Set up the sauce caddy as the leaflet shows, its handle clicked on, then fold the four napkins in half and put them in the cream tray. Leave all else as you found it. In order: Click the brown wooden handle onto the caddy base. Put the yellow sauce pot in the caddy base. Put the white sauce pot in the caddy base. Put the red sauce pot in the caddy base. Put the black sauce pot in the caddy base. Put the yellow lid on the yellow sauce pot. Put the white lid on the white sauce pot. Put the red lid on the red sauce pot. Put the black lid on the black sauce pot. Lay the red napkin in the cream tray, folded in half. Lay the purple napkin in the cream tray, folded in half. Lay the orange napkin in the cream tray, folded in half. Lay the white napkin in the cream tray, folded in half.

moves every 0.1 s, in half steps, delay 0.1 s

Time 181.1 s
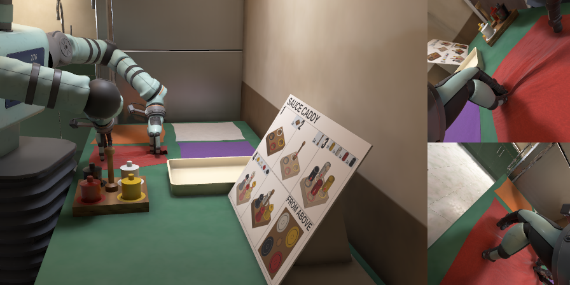C517 R415615598500600501497499600060t513503604i517575605m504576605e436552506 L454615603500600498477502597000t511469603i518460605m504457603e402544674

hold
L499498498
Rt500499500
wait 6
Rt500499501
hold
Rm499499500
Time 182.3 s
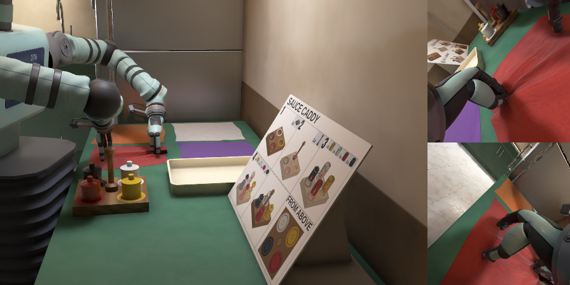C517 R415615598500600501497499600060t513503605i517575605m503575605e436552506 L454615603500600498477502597000t512468603i519460605m504458604e403544674

hold
hold
hold
Rt500498499m501500500
hold
hold
hold
hold
Rm500501500
hold
hold
hold
hold
Rt499499500
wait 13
Rt499498500
hold
hold
Rt499494500i500504500m500505500
Rt499493500m500506500
hold
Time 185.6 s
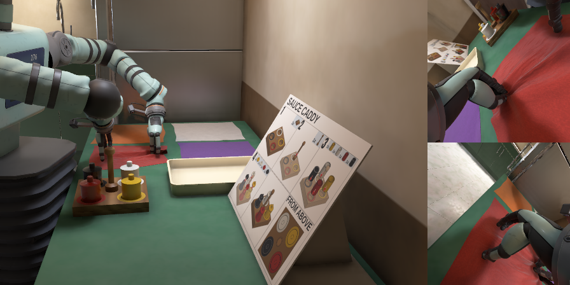C517 R415615598500600501497499600065t512501605i517578605m503579605e436552506 L454615603500600498477502597000t512468603i519460605m504458604e403544674

Rt500494499m500501500
hold
Rt501500500i500497500
Rt501508501i500494501m500497500
Rt501513501i500492500m500495500
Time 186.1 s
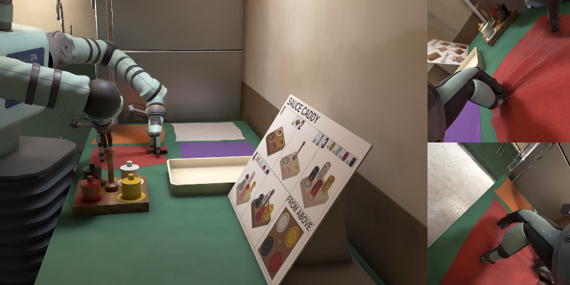C517 R415616598500600501497499600067t512498605i517576606m503580605e436552506 L454615603500600498477502597000t512468603i519460605m504458604e403544674

Rt501511501
Rt501512501i500495500m500496500
Rt501517500i500492500m500494500
Rt501517499m500494500
Rt501517499i500493500m500495500
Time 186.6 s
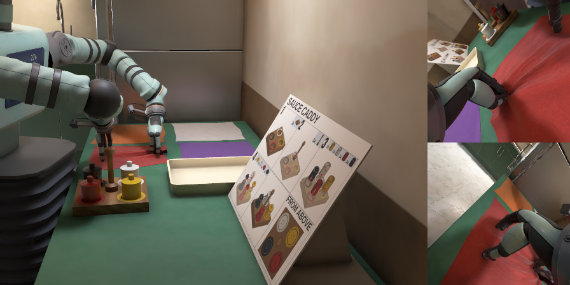C517 R415615598500600501497499600047t512509605i517565606m503571605e436552506 L454615603500600499477502597000t512468603i519460605m504458604e402544674

Rt501516498i500494499m500494499
Rt501517497i500491498m500492499
Rt500496500i500495500m500496500
Ri500497500m500496500
Ri500498501m500496501
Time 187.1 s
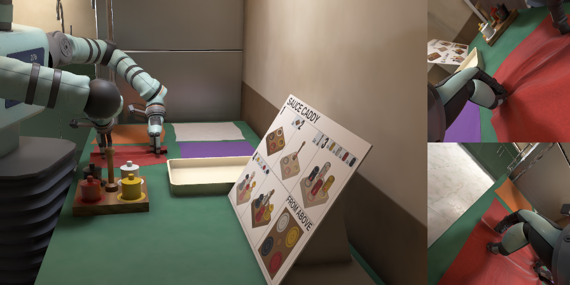C517 R415615598500600501497499600031t513517604i517557605m504565605e436552506 L454615603500600498477502597000t512468603i519460605m504458604e402544674

Ri500496500
Rm500496500
Ri500495500m500495500
Ri500496500m500495500
Ri500496500m500495500
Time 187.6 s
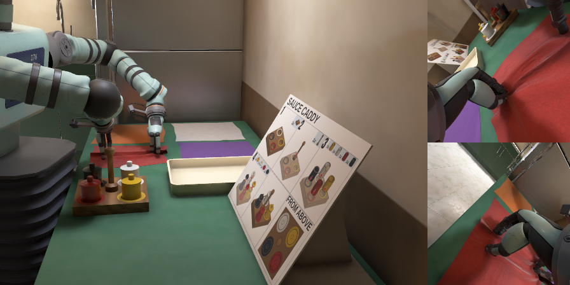C517 R415615598500600501497499600028t513515604i517552605m504558605e436552506 L454615603500600498477502597000t512468603i519460605m504458604e403544674

Ri500495500m500495500
Ri500495500m500495500
Ri500495500m500495500
Ri500494500m500495500
Ri500495500m500495500
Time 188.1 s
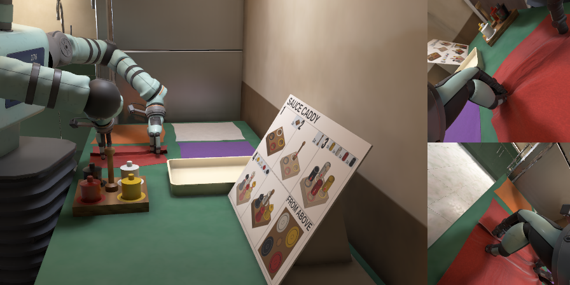C517 R415615598500600501497499600022t513514605i517546606m504551605e436552506 L454615603500600498477502597000t512468603i519460605m504458604e403544674

Ri500494499m500495500
Ri500493498m500495500
Rm500495500
Rm500495500
hold
Rt501513499i500497499m500497499
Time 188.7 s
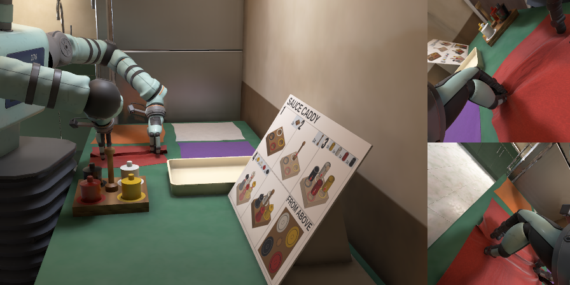C517 R415615598500600502497498600020t512509605i517538604m503545606e436552506 L454615603500600498477502597000t512468603i519460605m504458604e403544674

Rt501520497i499493497m500495497
Rt500508500i500501500m500498499
Rt500506500i500502501
Rt500506500i500500501m500499500
Rt501512497i500496498m500496498
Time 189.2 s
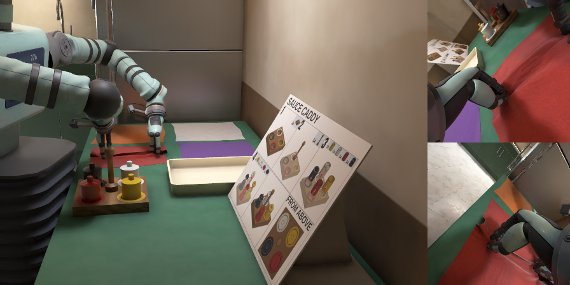C517 R415615598500600501497499600006t513521605i517536603m503543605e436552506 L454615603500600498477502597000t512468603i519460605m504458604e403544674

Rt501518495i499492496m500494497
hold
Rt501516495m501495498
hold
Rm501498500
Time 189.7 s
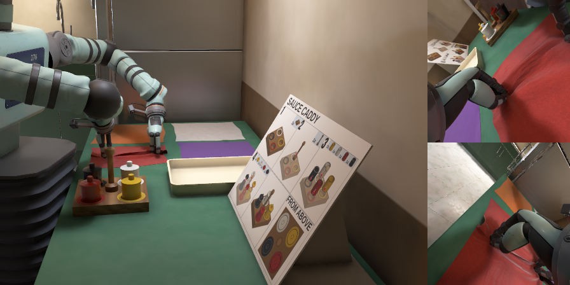C517 R415616598500600501497499600000t511529603i517535603m504537603e436552506 L454615603500600498477502597000t512468603i519460605m504458604e402544674

Rm500498500
hold
Rt503512496m500498499
Rm500498499
hold
hold
Rm500498499
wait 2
R497494499 L497494499
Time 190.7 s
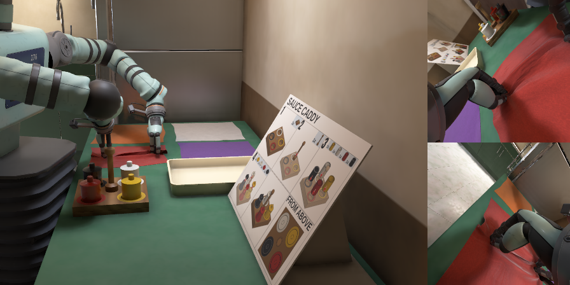C517 R415616598500600501497499600000t511530603i517535603m503536603e436552506 L454615603500600498477502597000t512468603i519460605m504458604e403544674

R497488499 L497490499
R496484497 L499484498
R498480496 L499478498
R499478498 L496476497
R497476499 L496476497
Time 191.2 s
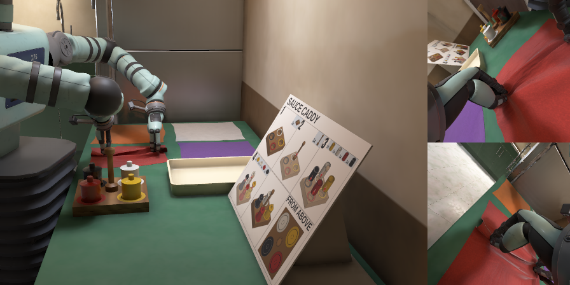C517 R415612598500600501497499600000t511530603i517535603m503536603e437549506 L454612603500600499477502597000t512468603i519460605m504458604e402541675

R497476499 L499476498
R497478499i499496498m500500499 L499478498
R499482498 L499482498
R499488498 L499486498
R496492497t502504500i501499500m500502501
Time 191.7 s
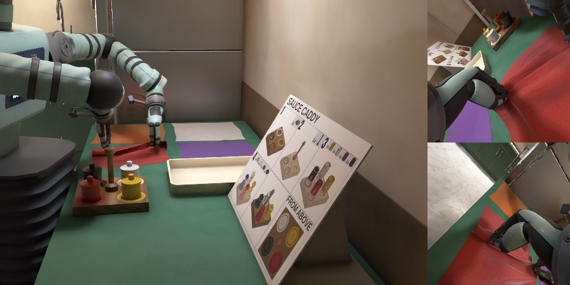C517 R415607598500600501497499600000t511530603i515537603m503537603e438546506 L454607603500600498477502597000t512468603i519460605m504458604e402538675

Rt502498501i502503501m500503502 L497496499
hold
hold
R499496498 L497492499
R500494500t500493501i501510503m500510502 L497488499
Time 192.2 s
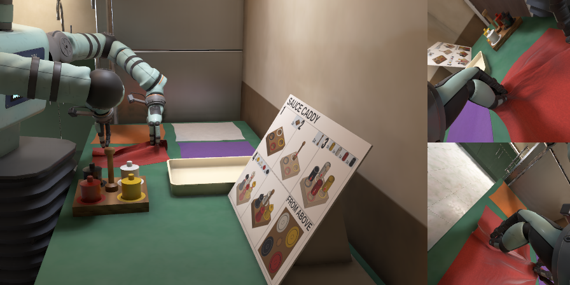C517 R415607598500600501497499600000t513528604i517540604m503540605e438546506 L454606603500600498477502597000t512468603i519460605m504458604e402537675

R502492499t500480502i501527504m500527503 L498482496
R502490499t500472501i500534502m500536501 L498478496
R502488499t500475500i499532498m500528499 L497474499
R504488498t500485499m500517498 L497472499
R503488496i500510498m500509498 L497472499
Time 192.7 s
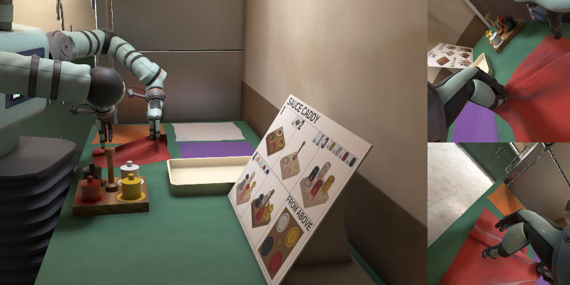C517 R416605598499600501497499600064t512500605i517577606m503576606e438544506 L454601603500600498477502597000t512468603i519460605m504458604e402533675

R504486498 L497474499
R502486499 L498474496
R502490499 L499476498
R501492497 L497480499
R499492498 L497486499
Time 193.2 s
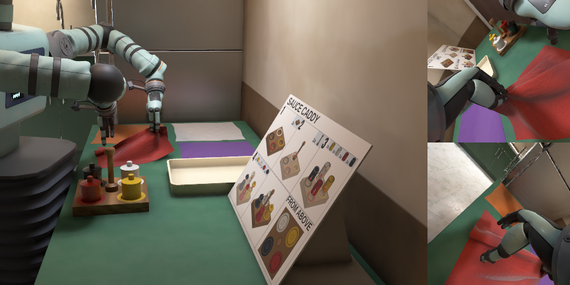C517 R417602598500600501497499600070t512498605i518581606m503581605e438542505 L454595603500600498477502597000t512468603i519460605m504458604e401529675

hold
L499496498
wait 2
L496496497
R499502498t500505500i500496500m500495500
R502510499
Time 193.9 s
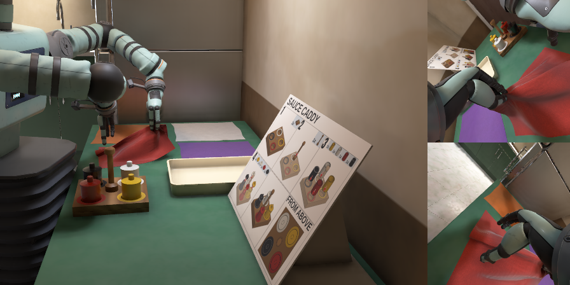C517 R417602598500600501497499600069t512499605i518580606m503580605e438542505 L454594603500600498477502597000t512468603i519460605m504458604e401528675

R504522500i500496500m500495500
R506534504t500501500i500499500m501500500
R506538504t500504500i500497500m500498500
R505534502t500501500i500499500
R504526500t500504500i500498500m500498500
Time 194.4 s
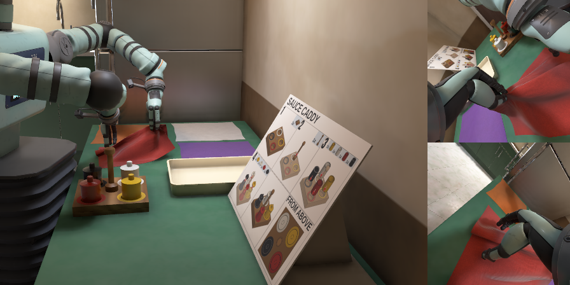C517 R419612599499600501497499600058t513504605i518575606m503575605e437549506 L454594603500600498477502597000t512468603i519460605m504458604e401528675

R503518501t500510500i500494500m500496500
R502510499t500499500i500499500m500500501
R500508500t500497500m500501500
R500506500
hold
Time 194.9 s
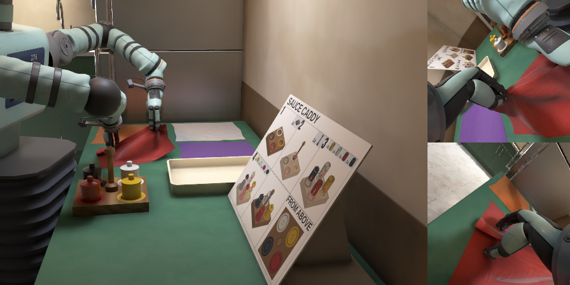C517 R420615600499600501497499600055t513506605i518574606m503574605e436551507 L454594603500600498477502597000t512468603i519460605m504458604e401528675

hold
Rt500497500
Rt500503500i500497500m500495500
Ri500496500
Rm500495500
Rt500504500i500496500m500495500
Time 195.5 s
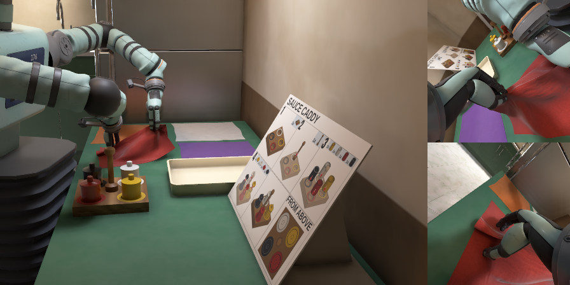C517 R421615600500600501497499600052t513507605i518571606m503571605e436551507 L454594603500600498477502597000t512468603i519460605m504458604e401528675

Ri500496500m500495500
Ri500496500m500495500
Rt500504500i500495500m500495500
Ri500495500m500495500
Ri500495500m500495500
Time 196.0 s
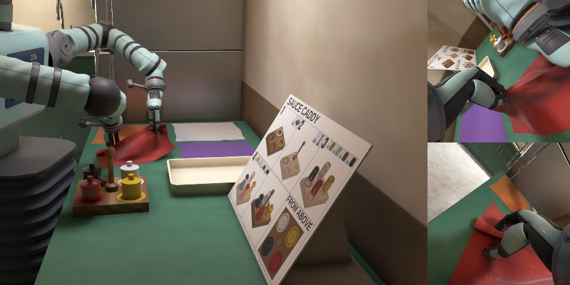C517 R421615600500600501497499600045t513507605i518565606m503564605e436551507 L454594603500600498477502597000t512468603i519460605m504458604e401528675

Rt499500500i500494500m500495500
Ri500494500m500495500
Ri500494500m500495500
Ri500493500m500495500
Ri500492499m500495500
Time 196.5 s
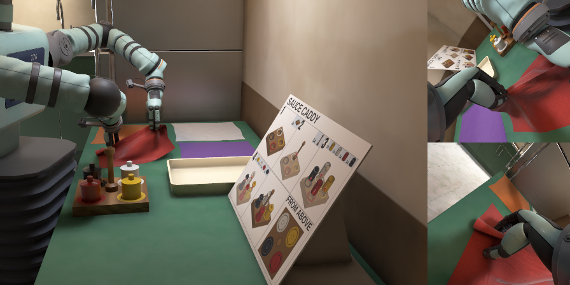C517 R421615600500600502497498600040t513507605i518561606m503558605e436551507 L454594603500600498477502597000t512468603i519460605m504458604e401528675

Ri500497499m500495500
Rm500494500
Rm500494500
Rt500502500i500499500m500499499
Rt501509499i500495499m500497498
Rt501515499i500490498m500495498
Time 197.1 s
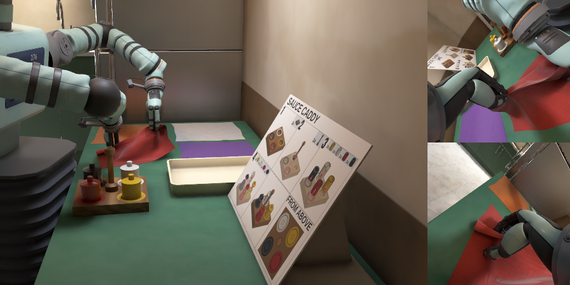C517 R421615600500600502497498600035t513508605i518557605m503554605e436551507 L454594603500600498477502597000t512468603i519460605m504458604e401528675

Rt501519498i500489497m500493498
Rt501518498i500491498m500494499
Rt501516497i499493498m500494499
Rt501512497i499494499m500494499
Rt501509498i500494499m500494499
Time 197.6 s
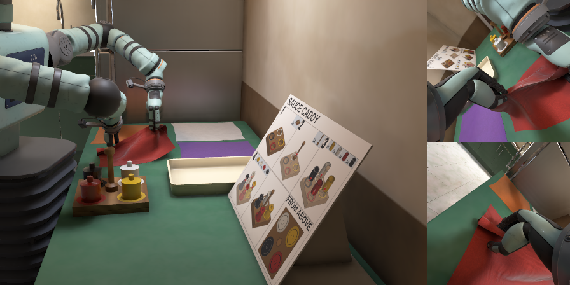C517 R421616600500600501497499600004t514527602i517543602m503545603e436551507 L454594603500600498477502597000t512468603i519460605m504458604e401528675

Rt500506499i500495500m500495500
Rt500506499i500495499m501495500
Rt500507498i500494498m501495499
Rt500508498i499493498m501495499
Rt500509498i499492498m500495499
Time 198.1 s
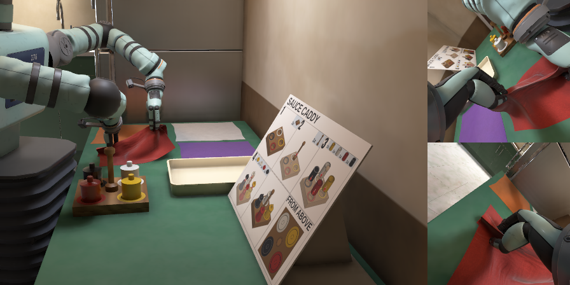C517 R421616600500600501497499600000t514529603i518541603m504540604e436551507 L454594603500600498477502597000t512468603i519460605m504458604e401528675

hold
Rt500511496i500491497m500494498
Rt501512496i500491497m500494498
Ri500490497
hold
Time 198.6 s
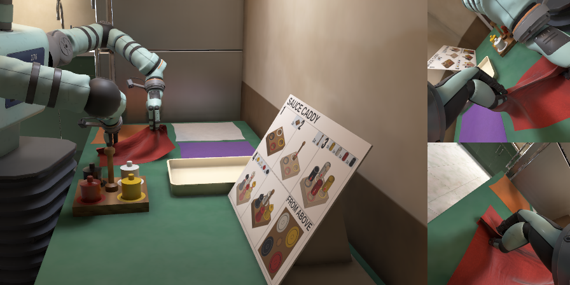C517 R420615600500600501497499600000t514528604i519539605m503537605e436551507 L454594603500600498477502597000t512468603i519460605m504458604e401528675

Rt500515495
Rt500516495i496492496
hold
R498498496
R498492496i499491496 L499494498
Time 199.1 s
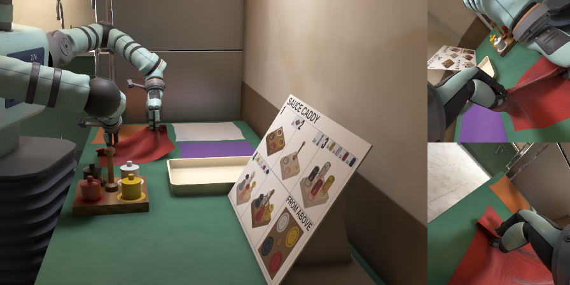C517 R420615600500600501497499600000t513527604i516538604m503537605e436551507 L454594603500600498477502597000t512468603i519460605m504458604e401528675

R496484497 L499490498
R495476498 L497488499
R494468496t501516495 L497486499
R492460497 L496482497
R492458497 L496480497
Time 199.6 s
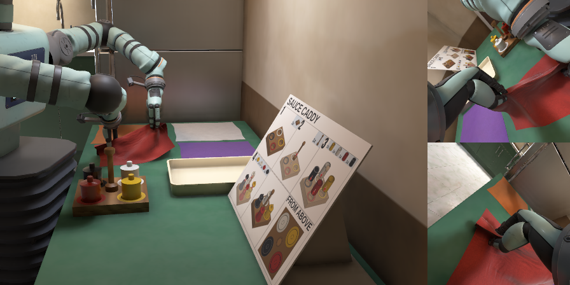C517 R420609599500600501497499600000t514527604i517539604m503537605e437547506 L454591603500600498477502597000t512468603i519460605m504458604e400526675

R492456497 L497480499
R492456497i499490495 L497480499
R492456497 L496480497
R491456495 L498480496
R491456495 L499480498
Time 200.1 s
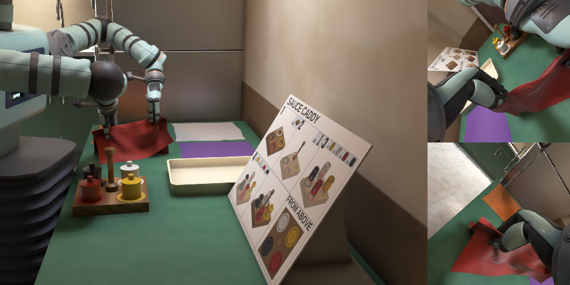C517 R418598599500600501497499600000t514528604i517540605m503537605e439539506 L453587603500600499477502597000t512468603i519460605m504458604e400522675

R492458497 L497482499
R494462496 L496484497
R495468498 L496486497
R495476498 L497488499
R496484497 L497490499
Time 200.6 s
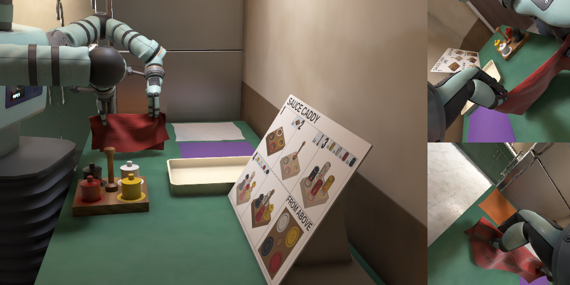C517 R417588599500600501497499600000t514528604i517540605m503537605e439532505 L453583603500600498477502597000t512468603i519460605m504458604e399520674

R496490497
hold
hold
hold
hold
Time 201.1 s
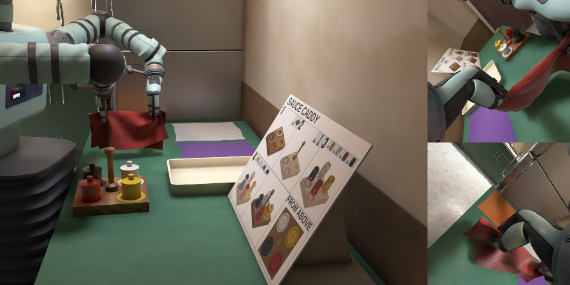C517 R417587599500600501497499600000t514528604i517540605m503537605e439532505 L453583603500600498477502597000t512468603i519460605m504458604e399519674

hold
hold
hold
hold
hold
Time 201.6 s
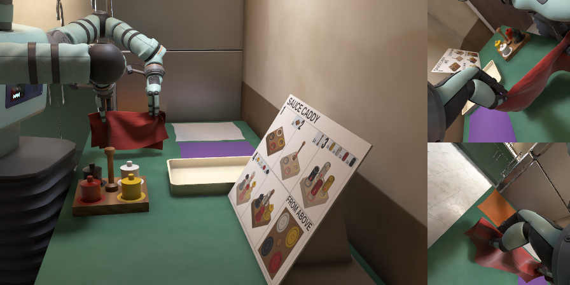C517 R417587599500600501497499600000t514528604i517540605m503537605e439532505 L453583603500600498477502597000t512468603i519460605m504458604e399519674

hold
hold
hold
hold
hold
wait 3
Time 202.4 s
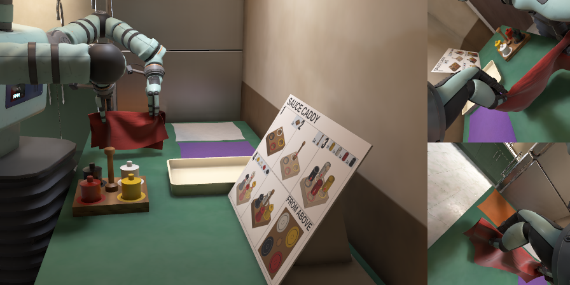C517 R417587599500600501497499600000t514528604i517540605m503537605e439532505 L453583603500600498477502597000t512468603i519460605m504458604e399519674

R499498498 L499496498
R503498496 L505498497
R511498495 L511498495502498499500
R521496492502500499500 L519496493501498497500
R527496492 L527496492501498497500
R535498490503500501500 L535498490503498496500
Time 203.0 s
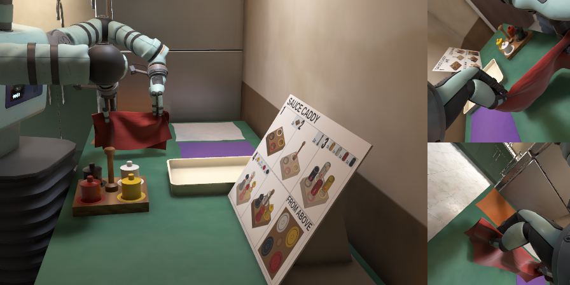C517 R421587597500600502497498600000t514528604i517540605m503537605e440532503 L458583602501600499476501597000t512468603i519460605m504458604e402525674

R542498486 L540498487504496494500
R550496485504502500500 L549498486
R555496485 L553498486502496495500
R557498484 L555496485504496494500
R557496484504500500500 L555496485504496494500
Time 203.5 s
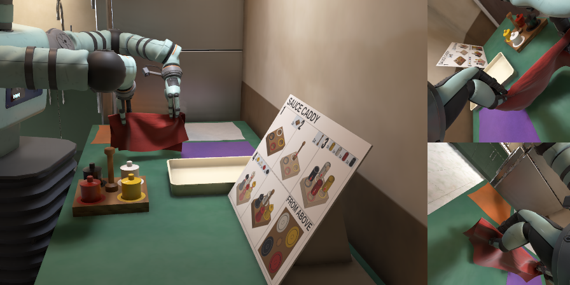C517 R436588594499600505498495600000t514528604i517540605m503537605e441535496 L473583599505600502473500596000t512468603i519460605m504458604e413536670

R557496484 L555498485504496494500
R557498484504502500500 L557498484504494494500
R557496484 L555496485504494494500
R557496484504502498500 L555496485504496494500
R557496484 L556498487504496494500
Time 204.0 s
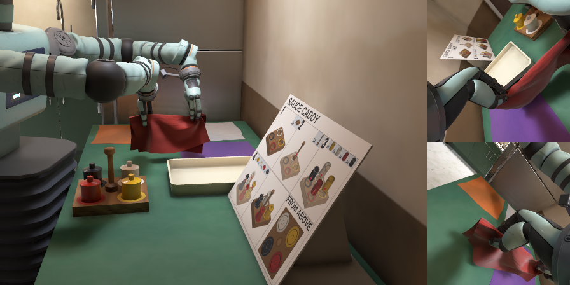C517 R452587590499600509499491600000t514528604i517540605m503537605e441540491 L489584595509599505469498595000t512468603i519460605m504458604e425543662

R556498482503500501500 L555498485503496492500
R556498482504500500500 L555498485503496492500
R557496484504502500500 L556496487504496494500
R557496484 L558496486504494494500
R555496485504502498500 L557496484504494494500
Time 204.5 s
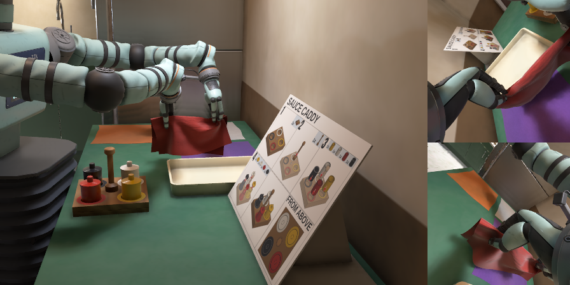C517 R469587586498599511499489599000t514528604i517540605m503537605e441544492 L506584591513599509465496594000t512468603i519460605m504458604e435546652

R555498485 L555496485503496492500
R554498483504500500500 L553498486503496492500
R548500479 L549502481504496494500
R540504472502502499500 L541508474504496494500
R527510465 L527514465
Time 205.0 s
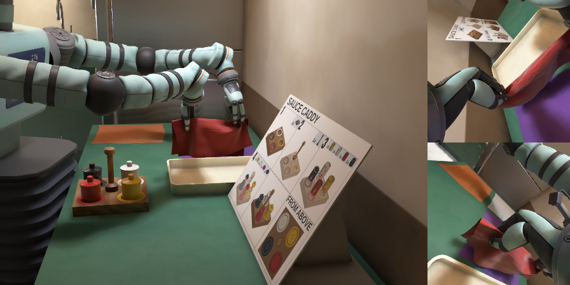C517 R485589580497599515500485599000t514528604i517539605m503537605e440547496 L521586585517598512462495592000t512468603i519460605m504458604e444548640

R517516456 L517518456
R511520453 L510522455
R506522453e499512470 L505524455
R502520462 L503524461
R502516468 L502520468
